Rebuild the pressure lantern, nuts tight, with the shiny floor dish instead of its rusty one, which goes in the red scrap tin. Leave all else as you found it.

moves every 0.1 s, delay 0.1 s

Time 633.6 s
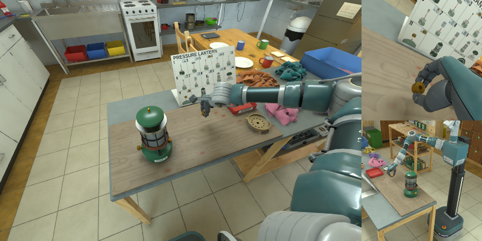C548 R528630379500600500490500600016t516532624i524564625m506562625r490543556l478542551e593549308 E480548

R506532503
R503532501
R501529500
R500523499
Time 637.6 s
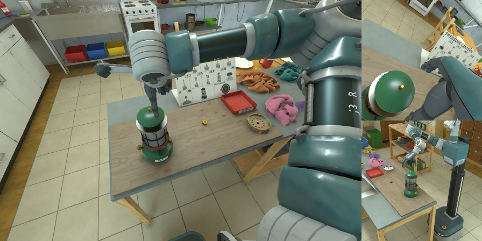C548 R476579342500600501491499600096t515488623i524606624m506606625r490540566l479539560e563521320 E480548

R482511496
R490508497
hold
hold
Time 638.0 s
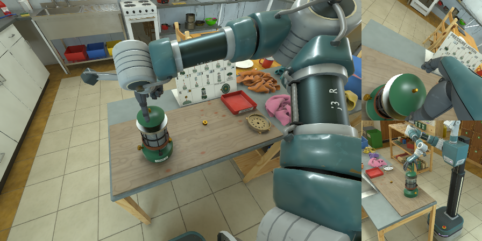C548 R470582340500600501491499600096t515488623i524606624m506606625r490540566l479539560e555521322 E480548

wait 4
R499499499
hold
hold
R499500499
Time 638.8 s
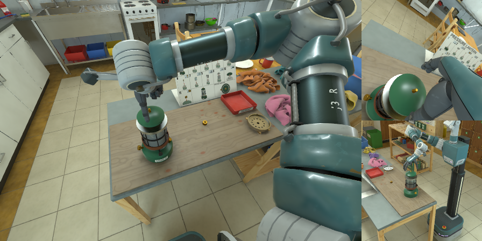C548 R470582341500600501491499600096t515488623i524606624m506606625r490540566l479539560e555521322 E480548

hold
R500503499
R501510500
R501518500
R501521500
R500520499500499500500
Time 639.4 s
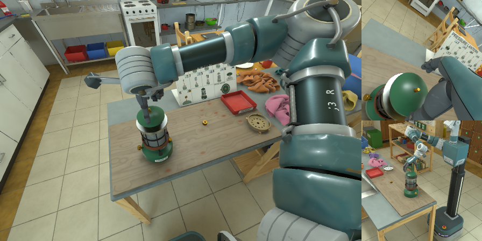C548 R470585341500600501491499600096t515488623i524606624m506606625r490540566l479539560e555523323 E480548

R499517499501495500500
R499515498500494500500t500510502i500492501m500496500
R500508499500500500500i500491501m500490500
R500502499500505500500i500492501m500490500
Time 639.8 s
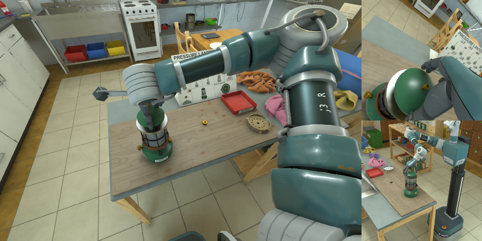C548 R470594341500600501486499599096t515489623i524604624m506606625r490540566l479539560e555527325 E480548

Rt500508502i500496501m500501500
Rt501516503i499493502m500499501r500500498l500500498
Rt502523503i499490503m500495501r500500497
Ri499489503m500493501l501500497
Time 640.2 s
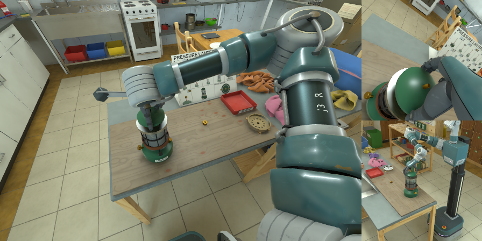C548 R470594341500600501490499600095t514492624i524601624m506602625r490540565l479539559e554527325 E480548

Ri499488503r500500497
Rr500500497l501501498
R499497499l501500498
R499487499r500500497l500500498
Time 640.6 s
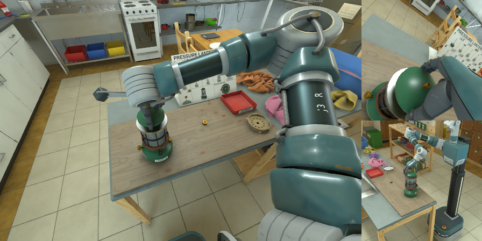C548 R470594341500600501490499599093t515493624i524602625m506602626r490540562l479540556e554527325 E480548

R499473499e503486494
R500460499r500501497l500500498e505479490
R501454499
R506460501i498487502r500501498l500501498
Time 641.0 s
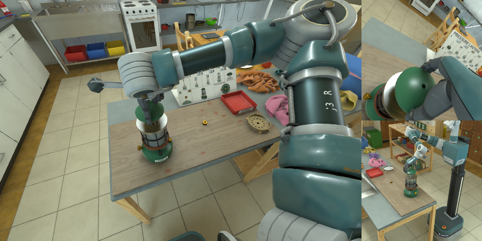C548 R471585341500600501490499599093t515494624i524602625m506602626r490540559l479540554e555522323 E480548

R514474504
R527496510
R539514515r499501499l500501499
R548528518
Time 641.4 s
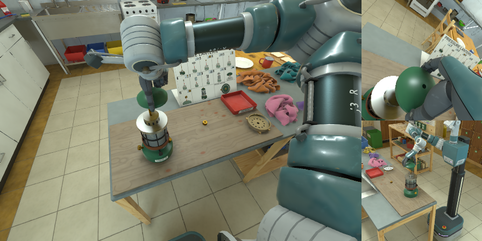C548 R477575344500600502490498600093t515494624i524602625m506602626r490541557l478541552e563520319 E480548

R552534519
R552537519e547531482
R552537519e546529477
R552537520e543529474
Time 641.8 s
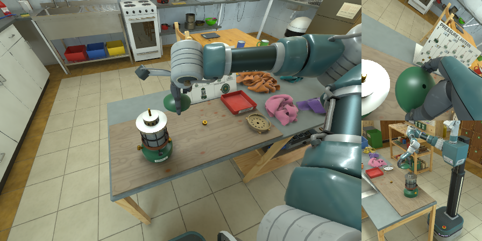C548 R497588352500600501490499600093t515494624i524602625m506602626r490542556l478541551e582532314 E480548

R553538520e539529472
R553537520t500520502m501493500r500501499
R554537520
R553537520
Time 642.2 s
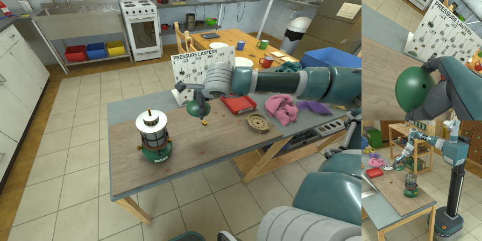C548 R518603361500600501490499599093t515494624i524602625m506602626r490542556l478541551e598543303 E480548

R553537520
R553537520
R551537519
R545536516501501499500
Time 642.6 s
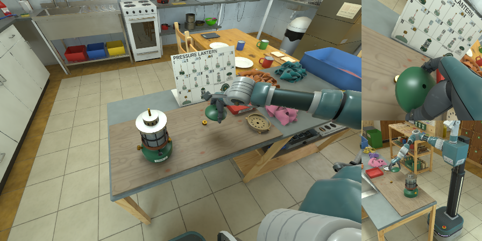C548 R540619370499600501490499599093t514494624i524602625m506602626r490543556l478542551e606551293 E480548

R536536513
R524533509
R514531505
R508530502
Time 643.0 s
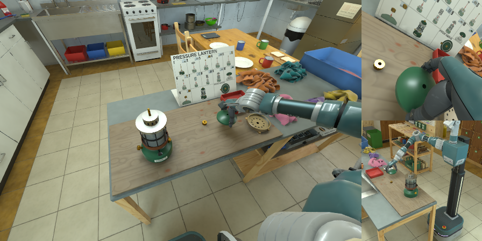C548 R556635376500600501491499600093t514494624i524602625m506602626r490543556l478542551e607555291 E480548

R505530501
R502526500
R500521499t501512502i499491502m501495501
R499513499t500503500i500498500m500499500
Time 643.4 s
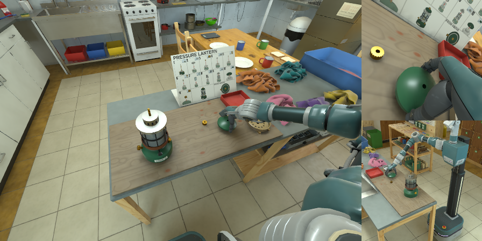C548 R559647377500600501491499600093t514494624i524602625m506602626r490543556l478542551e605557295 E480548

R499507499t500499500i500501500m500501500
Rt500499500i500502500m500502500
Rt500499500i500502500m500503500
Rt500499500i500502500m500503500
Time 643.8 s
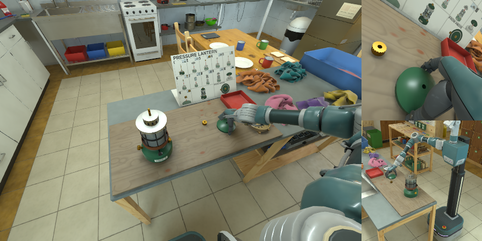C548 R559651378500600502491498600096t514491623i524603624m506602625r490543556l478542551e604558297 E480548

Rt501496499i500503499m500504500r500499502l500499501
Rt501496499i500502500m500505500r500498506l500499504
R500496498t501496499m500506500r500499504l500499503
R500484498t501497499i500499500m500507499r500497504l501499505
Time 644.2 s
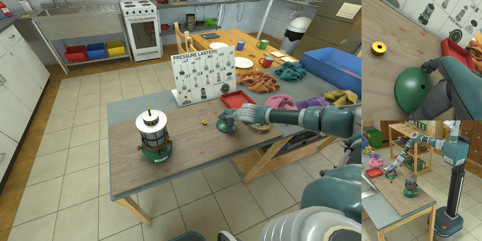C548 R559650378500600502491498600096t515488623i524607624m506603626r490541559l478540554e604558297 E480548

R497469498t500511502i500491502m500493500r500499506l501499505
R493458496t500517502i500487501m500487500
R483455491t500511501
R468457485t500506500m500490500
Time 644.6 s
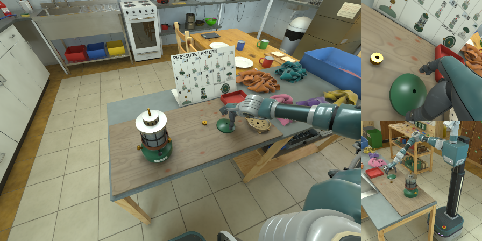C548 R557638377500600502491498600082t515499624i524594627m506598625r490540565l479539559e607556292 E480548

R455460480t500503500i500501499m500495500
R448461477499500500500m501500500
R445461476t500510501i500497500m500498500r500500499
R444462475t500501500i500499500r500500501
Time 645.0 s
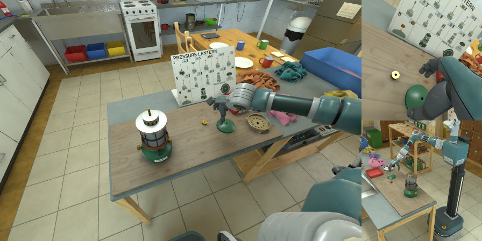C548 R539621369500600502491498600074t515503624i524593626m506592625r490540566l479539559e606554293 E480548

R444462475t500503500m500498500r500501500
R444462475t500496500i500499500m500499500r500500501
R444461475t500498500e471479530
R445461475e466475530
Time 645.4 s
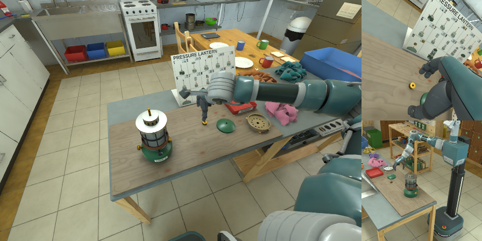C548 R517606359500600501491499600070t515505625i524590626m506590625r490540566l479539559e599549303 E480548

R445461475e462473529
R444462475499500500500e457473528
R445464476e454473525
R448467478e454473520
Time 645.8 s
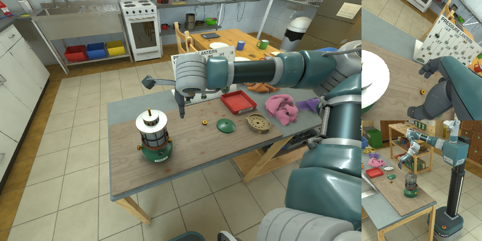C548 R494590349500600501491499600071t515504625i524590626m506590625r490540566l479539559e582538315 E480548

R453475481
R459485486
R466496491
R473502494
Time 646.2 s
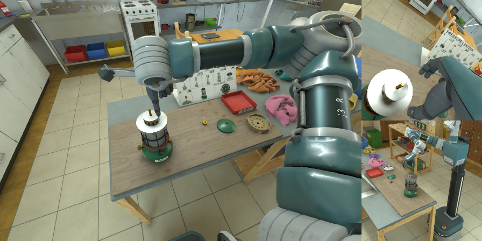C548 R478582343501600501491499600071t515504625i524590626m506590625r490540566l479539559e564529323 E480548

R482503496
R491501498
hold
hold
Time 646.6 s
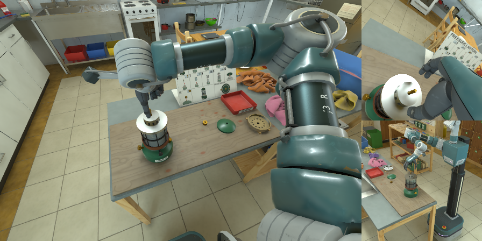C548 R470582341501600500491500600071t515504625i524590626m506590625r490540566l479539559e556528325 E480548

R500511499
R500521499500499500500
R500527498
R499524498500500501500t500502500i500498500m500497500
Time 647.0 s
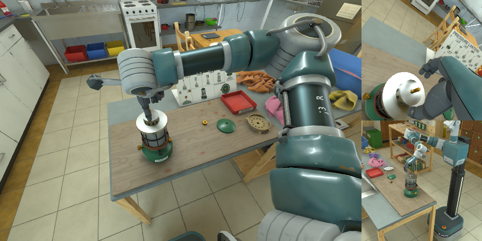C548 R471588341500600500490500600071t515504625i524590626m506590625r490540566l479539559e555530325 E480548

R499521498t500507500i500493500m500492500
R499517499t500511500i500489500m500488500
R499510499t500511500i500489500m500488500
Rt500509500i500495500m500495500
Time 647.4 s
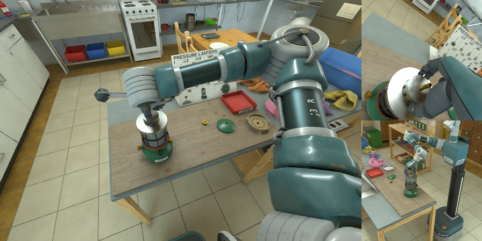C548 R470596341500600500491500600054t515511625i524581626m506580626r490540566l479539559e555535327 E480548

Rt500499500i500500499m500500499
R500500498t501506499i500497499m500497499r500500498
Rt501513498i499493499m500493498r500500497l500500497
Rt501518497i499491499m500491498l501500497
Rt501516498r500500497
Rt501518498i499490499m500490498r500500497l501501498
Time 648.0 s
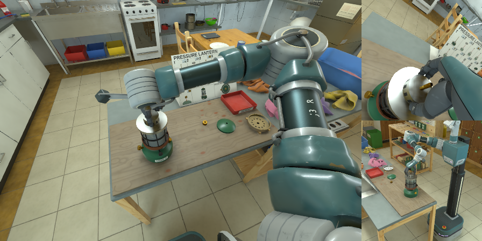C548 R470597341500600500491500600051t515513624i524580625m506578625r490540564l479539557e555535327 E480548

R499493499l500500498
R499481499r500500497l500500498
R499466498r500500497l500500498
R499453498
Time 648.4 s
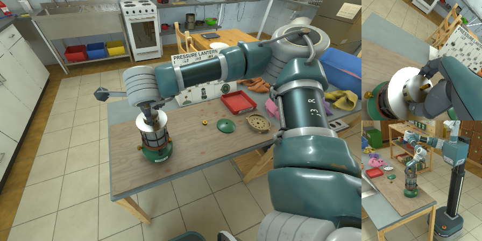C548 R470594341500600500491500600051t515512624i524579625m506577625r490540561l479540555e555534326 E480548

R500448499r500501497l500501498e504475491
R500447499e504475490
R503455502
R508469506r500501499l500501499
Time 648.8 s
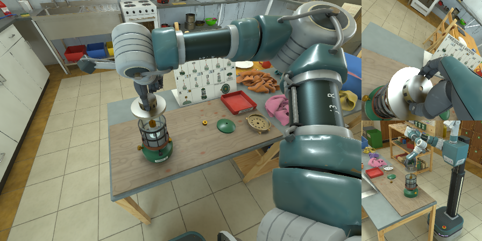C548 R471577341499600500491500600051t515512624i524579625m506577625r490540558l479540553e557524323 E480548

R518490516
R529512526
R537530534r499501499
R541539537
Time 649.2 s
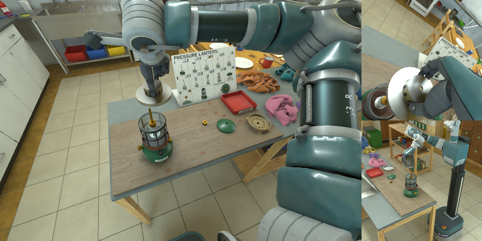C548 R478568348500600500491500600051t515512624i524579625m506577625r490541557l478542551e564525321 E480548

R541541538
R541542538e533526489
R542542538
R542542538
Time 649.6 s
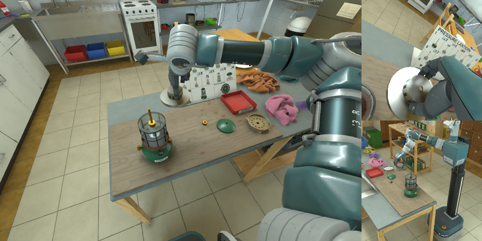C548 R494585364499600500491500600051t515512624i524579625m506577625r490542556l478542551e578537318 E480548

R542542538
R542541539
R542541539
R542542539
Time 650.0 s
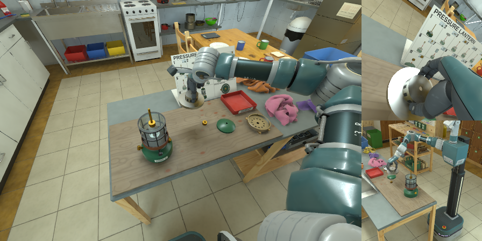C548 R512603381500600500491500600051t515512624i524579625m506577625r490542556l478542551e586546314 E480548

R542542539e501513500
R542541539
R540539538501500500500
R537538535
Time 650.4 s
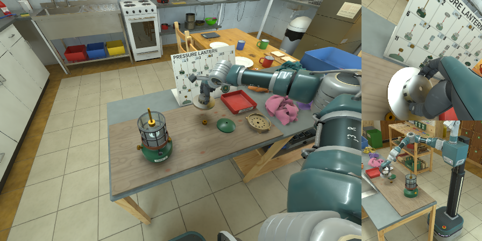C548 R529620397500600500491500600051t515512624i524579625m506577625r490542556l478542551e588551313 E480548

R529537528
R518534518
R508530509
R501525503
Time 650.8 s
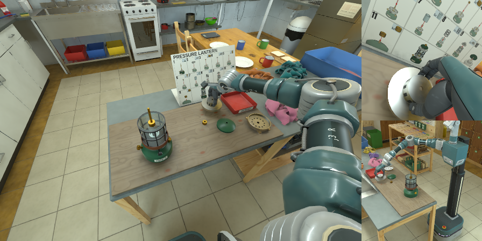C548 R542636409500600499490501600051t515512624i524579625m506577625r490542556l478542551e583558316 E480548

R499519499t500510499i500496500m500496499
R498511498t500499500i500499500m500499500
R499505498i500501500m500501500
R498501499t500499500i500502500m500502500
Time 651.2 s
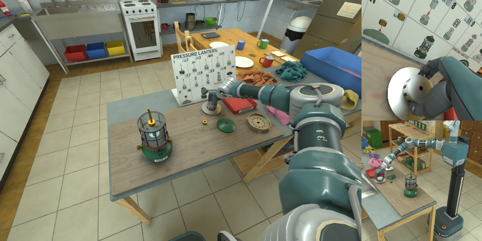C548 R543645410499600500490500600052t515512624i524579625m506578625r490542556l478542551e581562318 E480548

Rt500499500i500503500m500503500
Rt500498500i500503500m500503500
Rt500492500i500508500m500509500r500500503l501498502
Ri500508500m500509500r500499504l501498503
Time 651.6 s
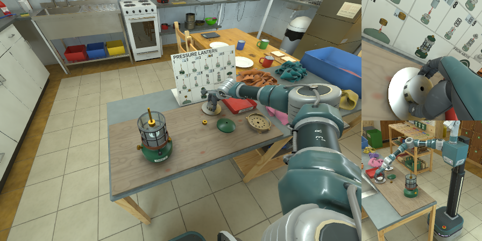C548 R543645410499600500491500600057t515509624i524582625m506581625r490542556l478542551e580562318 E480548

R500497498t500496500r500498508l501498506
R500487498
R499475497t500503500i500496500m500497500r500500506l500500505
R495466493t500508500i500490500m500491500l500500503
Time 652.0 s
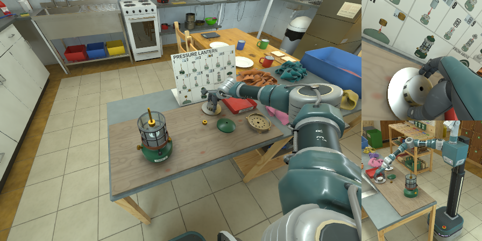C548 R543644410499600500491500600071t515503624i524590625m506589625r490540563l479539557e581562317 E480548

R489463485501500500500t500512500i500487500m500488500
R478466471504501500500t500511500i500488500m500488500
R468472457506502500500t500511500i500488500m500488500
R462476448506502500500t500510500i500488500m500488500e517491486
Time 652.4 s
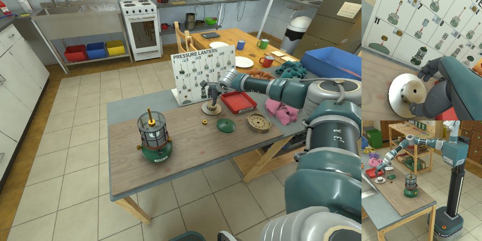C548 R538630405499600503491497600049t515514624i524577625m506578625r490541566l479539560e587556313 E480548

R459477447506502500500t500510500i500495500m500490500e512493490
R458477447506502500500t500510500i500495500m500495500e506495495
R458478446506502500500t500501500e502499499
R459478446506502500500t501506498i499493499m500496499r500500498l500500499e495497504
